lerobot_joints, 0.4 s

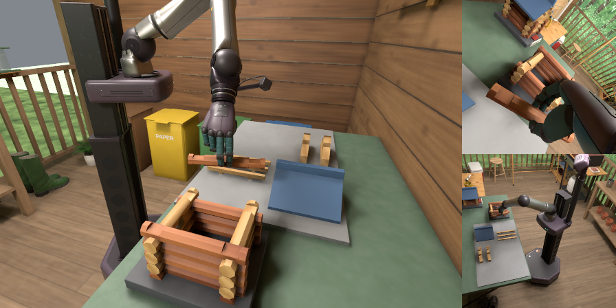R joints 10 58 -53 103 36 17 30, 345 -440 159, 0 0 -100, -19 -98 0, 21, tips 15 28 124, 24 64 125, 6 64 125, -10 43 56, -22 42 51. Torso joints 821. Base. Camera 305 -966 438, 9 89 -45, 100 -9 2
{"j1.pos": 9.9, "j2.pos": 57.7, "j3.pos": -52.6, "j4.pos": 102.7, "j5.pos": 36.3, "j6.pos": 16.7, "j7.pos": 30.2, "grip.pos": 21, "thumb_x.pos": 14.7, "thumb_y.pos": 28.4, "thumb_z.pos": 124.1, "index_x.pos": 24.0, "index_y.pos": 63.6, "index_z.pos": 125.4, "middle_x.pos": 5.8, "middle_y.pos": 64.2, "middle_z.pos": 124.9, "ring_x.pos": -10.0, "ring_y.pos": 43.0, "ring_z.pos": 55.6, "little_x.pos": -22.0, "little_y.pos": 42.0, "little_z.pos": 50.7, "t1.pos": 821.5, "forward.pos": 0.0, "left.pos": 0.0, "turn_left.pos": 0.0}

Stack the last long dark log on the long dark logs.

{"j1.pos": 22.0, "j2.pos": 67.6, "j3.pos": -57.0, "j4.pos": 84.2, "j5.pos": 36.4, "j6.pos": 29.1, "j7.pos": 37.6, "grip.pos": 6, "thumb_x.pos": 17.0, "thumb_y.pos": 48.9, "thumb_z.pos": 117.6, "index_x.pos": 22.0, "index_y.pos": 52.2, "index_z.pos": 121.5, "middle_x.pos": 5.4, "middle_y.pos": 54.6, "middle_z.pos": 121.0, "ring_x.pos": -10.2, "ring_y.pos": 43.3, "ring_z.pos": 55.5, "little_x.pos": -21.4, "little_y.pos": 41.5, "little_z.pos": 50.8, "t1.pos": 821.5, "forward.pos": 0.0, "left.pos": 0.2, "turn_left.pos": 0.0}
